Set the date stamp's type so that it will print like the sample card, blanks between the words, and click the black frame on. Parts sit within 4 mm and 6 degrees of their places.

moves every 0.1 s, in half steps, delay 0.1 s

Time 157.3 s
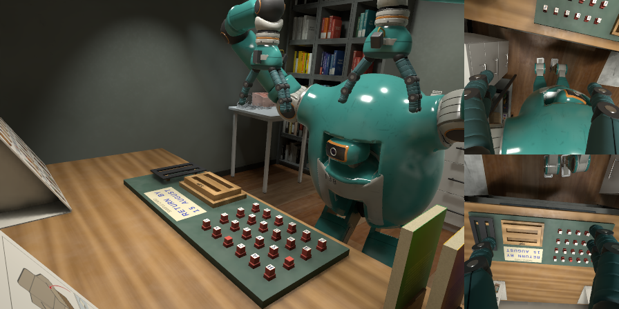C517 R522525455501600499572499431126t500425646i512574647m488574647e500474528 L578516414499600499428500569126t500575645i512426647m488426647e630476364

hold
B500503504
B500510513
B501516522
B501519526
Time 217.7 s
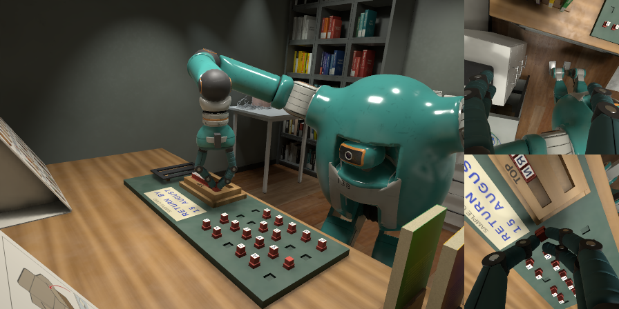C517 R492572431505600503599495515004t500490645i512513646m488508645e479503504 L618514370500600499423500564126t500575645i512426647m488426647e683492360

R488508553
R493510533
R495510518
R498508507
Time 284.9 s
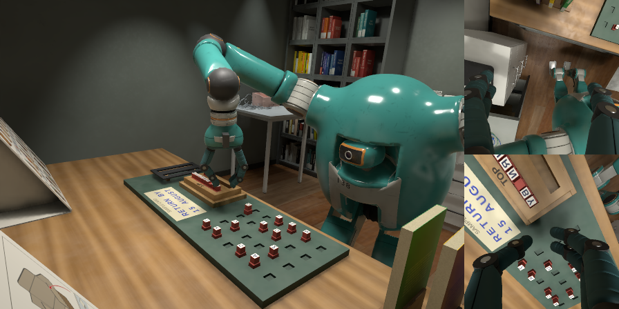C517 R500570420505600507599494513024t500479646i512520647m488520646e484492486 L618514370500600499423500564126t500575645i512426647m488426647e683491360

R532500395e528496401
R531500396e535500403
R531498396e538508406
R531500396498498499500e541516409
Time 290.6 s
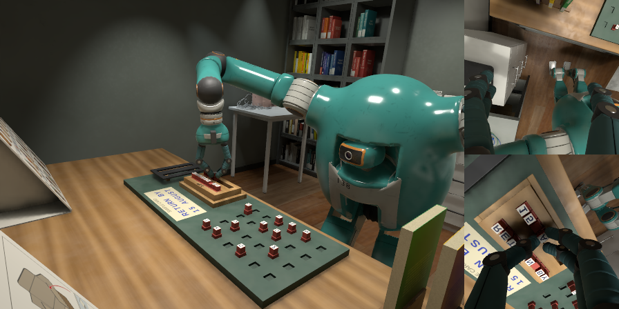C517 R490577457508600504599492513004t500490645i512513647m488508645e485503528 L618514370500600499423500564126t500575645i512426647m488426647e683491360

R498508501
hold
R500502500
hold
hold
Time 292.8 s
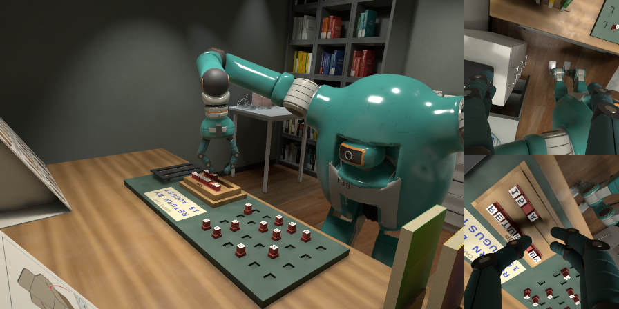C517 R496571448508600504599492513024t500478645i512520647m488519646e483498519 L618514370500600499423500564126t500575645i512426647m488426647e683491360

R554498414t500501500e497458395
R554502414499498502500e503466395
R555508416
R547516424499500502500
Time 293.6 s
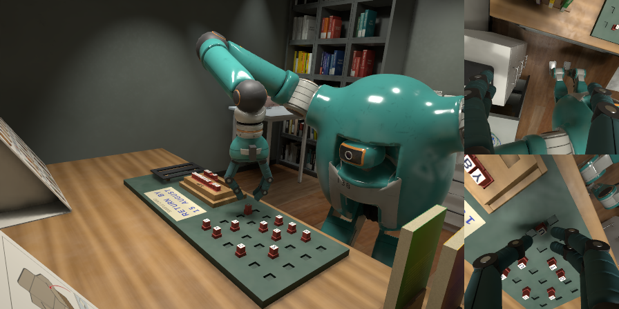C517 R513577420505600504599495514024t500479645i512520647m488519646e485492482 L618514370500600499423500564126t500575645i512426647m488426647e683491360

R500510500
hold
hold
hold
R500512500500498500500t500505500i500495500m500496500
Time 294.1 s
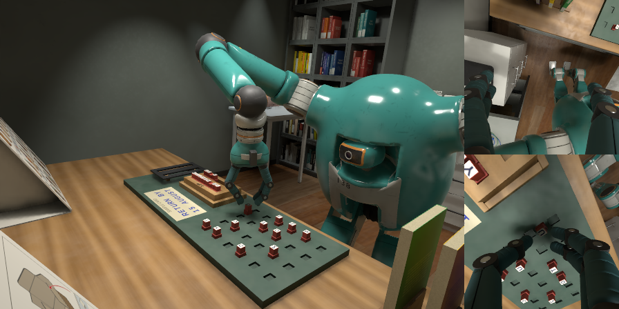C517 R513579420505600504599495514024t500479645i512520647m488519646e485492482 L618514370500600499423500564126t500575645i512426647m488426647e683491360

R500522500500496500500
R501522502t500505500i500495500m500496500
R501514502t500505500i500495500m500496500
R500506500t500505500i500495500m500496500
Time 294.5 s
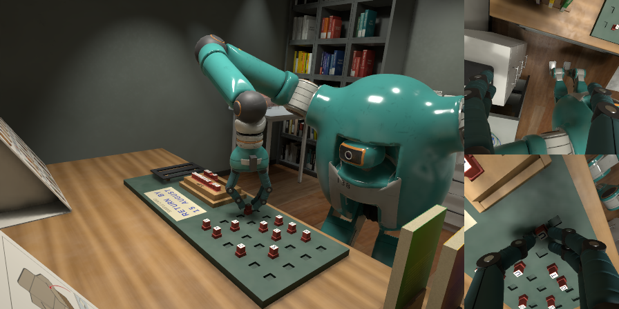C517 R513583420505600504599494516014t500484645i512516647m488516646e484494481 L618514370500600499423500564126t500575645i512426647m488426647e683491360

Rt500505500i500495500m500496500
Rt500503500i500496500m500496500
Rt500502499i500498499m500499500
R500492500t500505498i500495498m500498499
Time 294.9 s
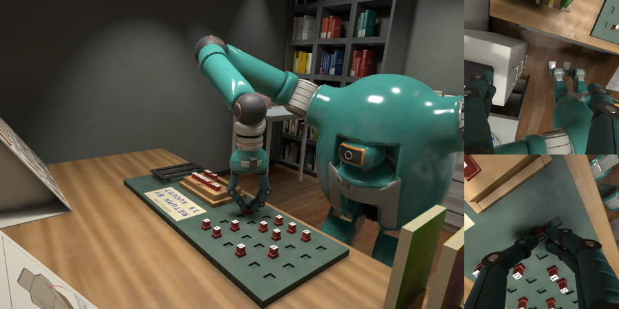C517 R513583420505600504599495516007t500488646i512513647m488511646e484494481 L618514370500600499423500564126t500575645i512426647m488426647e683491360

R500480500t500506497i500495497e505486505
R497464505t500507498i500493498m500497499
R492454515t500506498
R477452538
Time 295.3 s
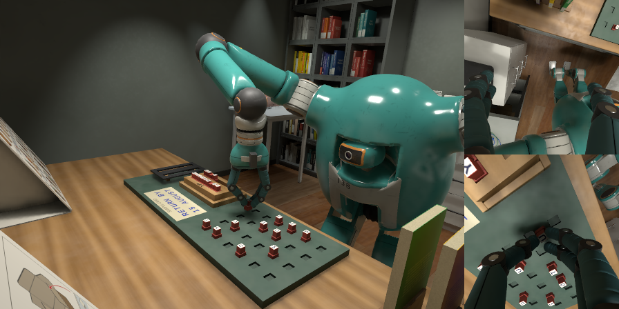C517 R513577421505600504599495516004t500490645i512513647m488509645e485491484 L618514370500600499423500564126t500575645i512426647m488426647e683491360

R463460560i500491497m500498500
R453476576
R449488583
R449498583502502499500
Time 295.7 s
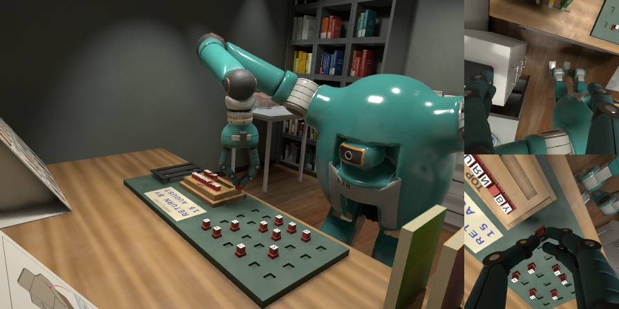C517 R505570435505600503599495516003t500490645i512513647m488507645e483493505 L618514370500600499423500564126t500575645i512426647m488426647e683491360

R452502578
R460508565
R471512550
R481514528
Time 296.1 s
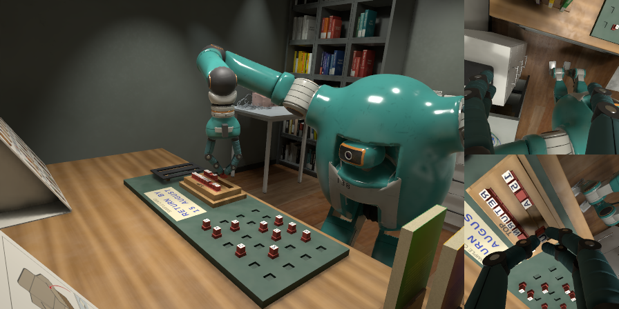C517 R495571451505600504599494515003t500490645i512513647m488507645e484500523 L618514370500600499423500564126t500575645i512426647m488426647e683491360

R489516513
hold
hold
R500500500
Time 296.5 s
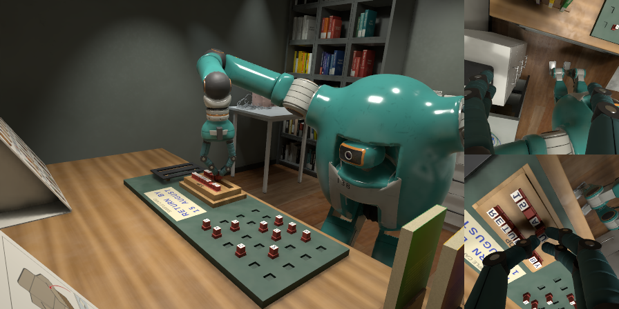C517 R493573454505600504599495515003t500490645i512513647m488507645e484501524 L618514370500600499423500564126t500575645i512426647m488426647e683491360

hold
R500500500500502500500
R497504503501506496500
R493506506502508493500
R495508505501506496500
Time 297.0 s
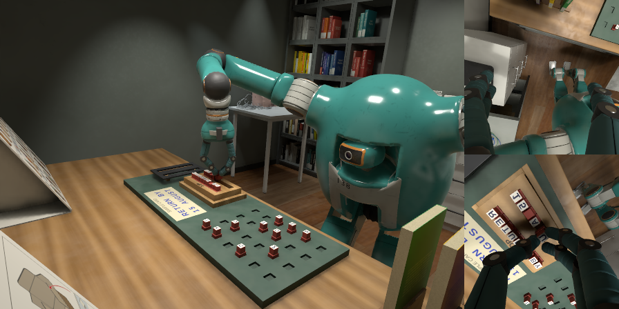C517 R493574454507600504599492512003t500490645i512513647m488507645e484502525 L618514370500600499423500564126t500575645i512426647m488426647e683491360

R499508502
R500510500
R500510500
R498510501
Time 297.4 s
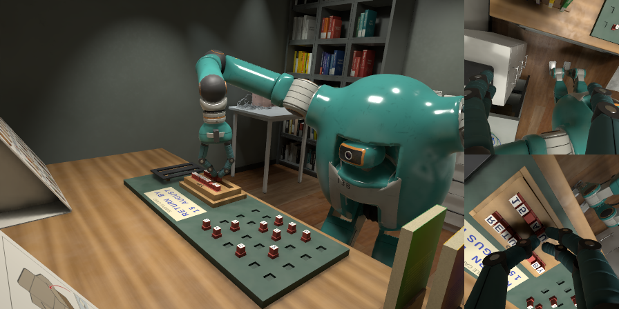C517 R492576455508600504599491510003t500490645i512513647m488507645e484502525 L618514370500600499423500564126t500575645i512426647m488426647e683491360

R499510502
R499510502
R500508500
R500506500
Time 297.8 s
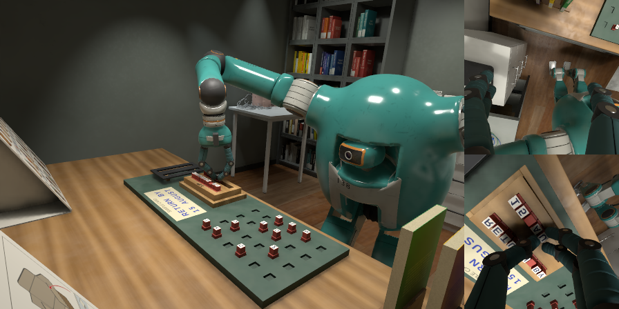C517 R492578455508600504599491510003t500490645i512513647m488507645e484502525 L618514370500600499423500564126t500575645i512426647m488426647e683491360

hold
hold
Rt500503499i500493498
Rt500501500i500498499
Rt500499500i500501500m500501500
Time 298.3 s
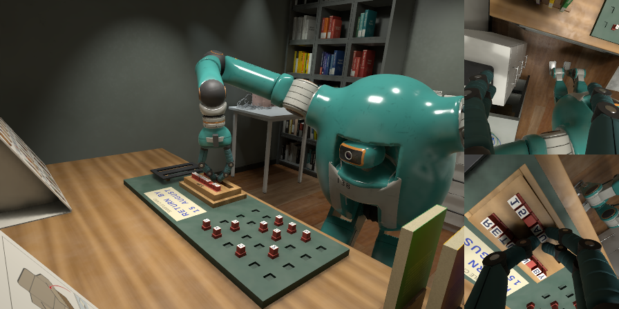C517 R492578455508600504599491510004t500489645i512513647m488507645e484502525 L618514370500600499423500564126t500575645i512426647m488426647e683491360

Rt500498500i500502500m500503500
Rt500497500i500503500m500504500
Rt500495500i500504500m500505500
Rt500490500i500507500m500509501
Rt500489500i500504499m500509501
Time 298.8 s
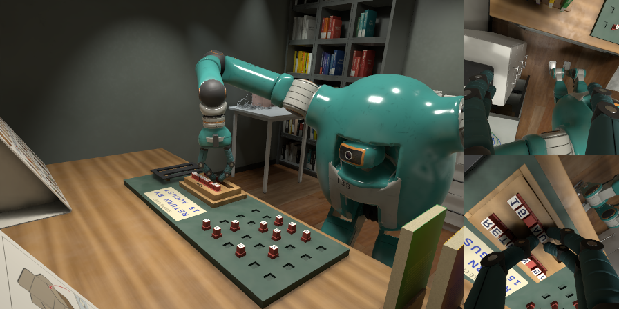C517 R492578455508600504599491511010t500486645i512517647m488511645e484502525 L618514370500600499423500564126t500575645i512426647m488426647e683491360

Rt500489500
Rt500492501
R500498500t500494501
R501484502m500501500
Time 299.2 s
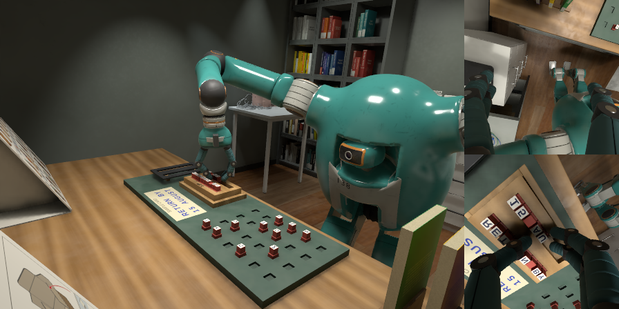C517 R492578455508600504599492510025t500477645i512520646m488519646e484502525 L618514370500600499423500564126t500575645i512426647m488426647e683491360

R502468499t500499501
R507466479t500504500e500480479
R510472455t500505500
R516482431
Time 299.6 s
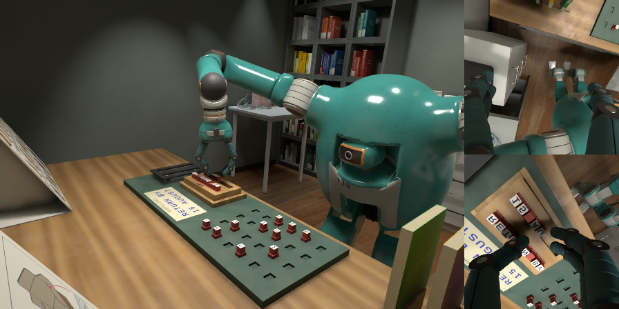C517 R493572452508600504599491511027t500476646i512520646m488520646e484499521 L618514370500600499423500564126t500575645i512426647m488426647e683491360

R518490412
R520496403501498502500
R523498398
R524500395e510478391
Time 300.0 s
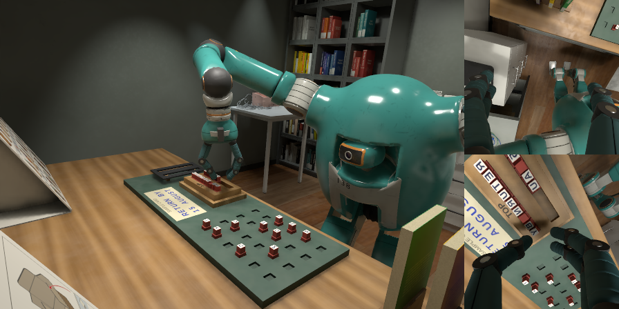C517 R497570433507600505599492511024t500479645i512520646m488520646e483493498 L618514370500600499423500564126t500575645i512426647m488426647e683491360

R522500396498500501500e518484395
R523500398497498503500e523492398
R523500398
R522498396
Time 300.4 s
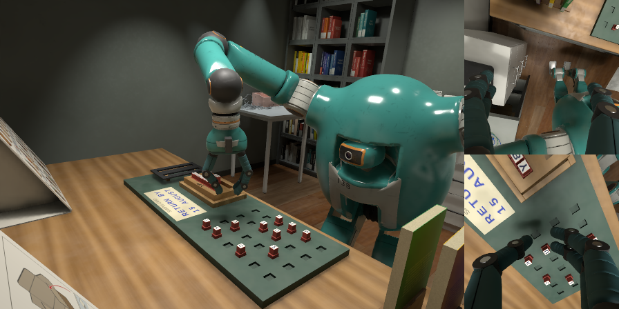C517 R502570409506600504599493512024t500479645i512520646m488520646e487491475 L618514370500600499423500564126t500575645i512426647m488426647e683491360

R523502398498498501500
R523506398
R521512405499498502500
R516524425
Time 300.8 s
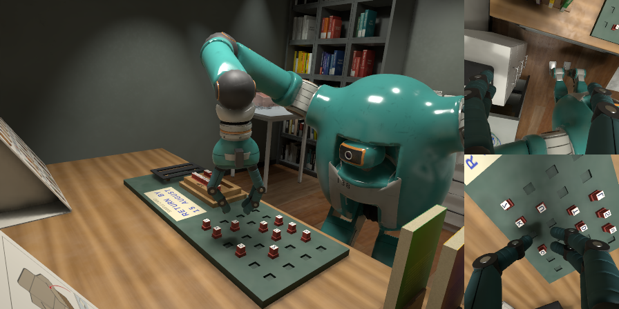C517 R506571387506600504599493513024t500479645i512520646m488520646e495496454 L618514370500600499423500564126t500575645i512426647m488426647e683491360

R512534447
R505534474
R501528489
R499516498
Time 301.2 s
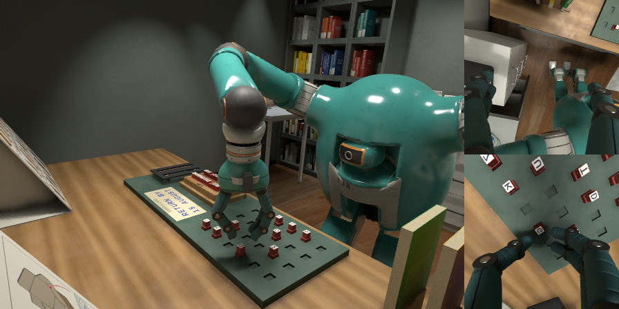C517 R508578377505600504599494514024t500479645i512520646m488520646e499501447 L618514370500600499423500564126t500575645i512426647m488426647e683491360

hold
hold
R496516501t500504500i500496500m500497500
R496530501t500505500i500495500m500496500
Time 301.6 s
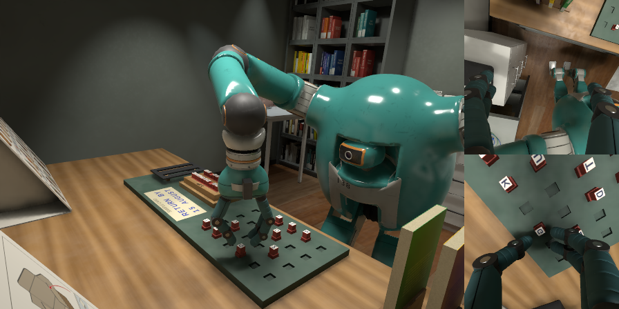C517 R508580377505600504599495514024t500479645i512520646m488520646e498502447 L618514370500600499423500564126t500575645i512426647m488426647e683491360

R498528501t500505500
R498516501t500505500i500495500m500496500
Rt500505500i500495500m500496500
Rt500505500i500495500m500496500
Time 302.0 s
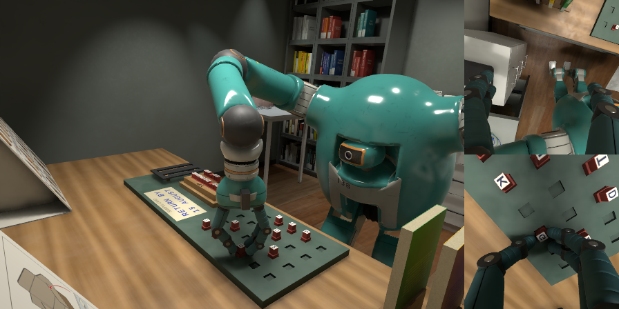C517 R507585377505600504599494514013t500485645i512514647m488515646e498504446 L618514370500600499423500564126t500575645i512426647m488426647e683491360

Ri500496500m500496500
Rt500501499i500499499m500501500
R500490500t500504498i500496498m500499499
R500480500t500506497i500495497m500497498
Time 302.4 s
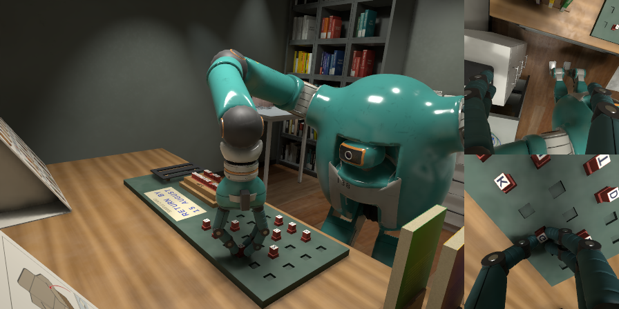C517 R507584377505600504599495514008t500487646i512513647m488512646e498504446 L618514370500600499423500564126t500575645i512426647m488426647e683491360

R501462504m500497499
R499450513i500494498e501466516
R493448540m500499500
R486454568
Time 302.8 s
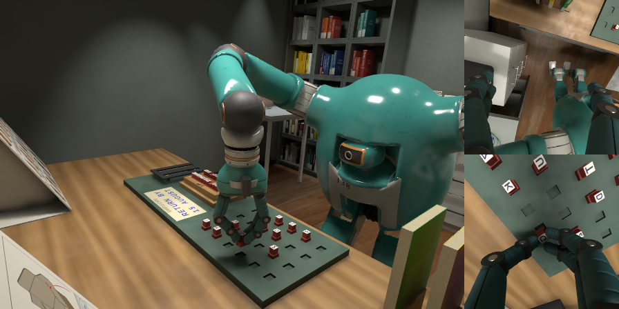C517 R507576379505600504599495514005t500489645i512513646m488510645e497497451 L618514370500600499423500564126t500575645i512426647m488426647e683491360

R482470588
R480486599
R482496603
R482500605
